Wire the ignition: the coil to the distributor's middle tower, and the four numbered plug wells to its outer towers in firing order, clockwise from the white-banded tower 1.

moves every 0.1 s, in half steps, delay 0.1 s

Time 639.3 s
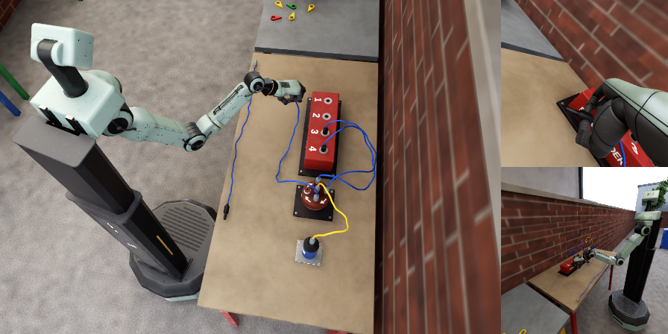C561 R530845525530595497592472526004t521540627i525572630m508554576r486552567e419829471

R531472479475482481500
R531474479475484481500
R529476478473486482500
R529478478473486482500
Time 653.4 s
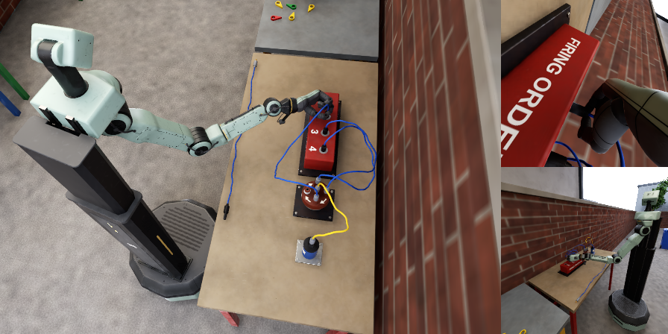C561 R567834498585521452550493586000t522546627i525567629m508552582r487549575e425827464

R498510502t499496499i499504500m499500507
R498512500503500504500m500500505
R498514502i500499500m500500501
R499514504t500501500
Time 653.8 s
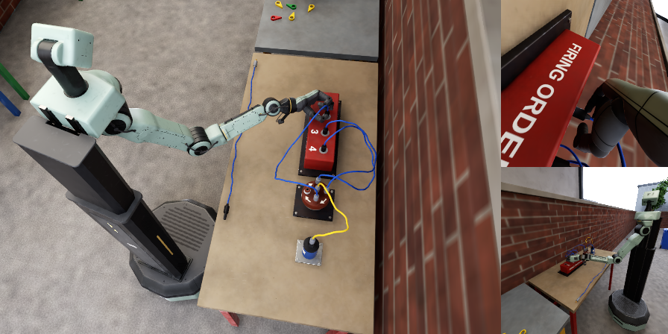C561 R566836499585522452550493586013t522534629i523579631m508553590r487548579e425827464

R499512504500500502500
R498506502
R498500502
hold
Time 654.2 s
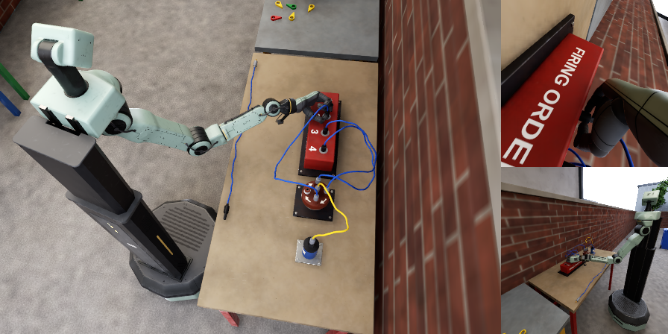C561 R566838500585524452550493586012t522534629i523579631m508553590r487548579e425827464

hold
hold
Rt500502500i500497500
Rt500504500i500495500
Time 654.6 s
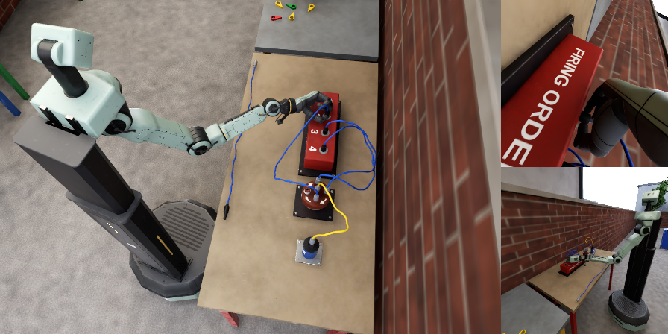C561 R565838500585524452550493586012t522534629i523579631m508553590r487548579e425827464

hold
Rt500498500i500495500
Ri500495500
Ri501495500
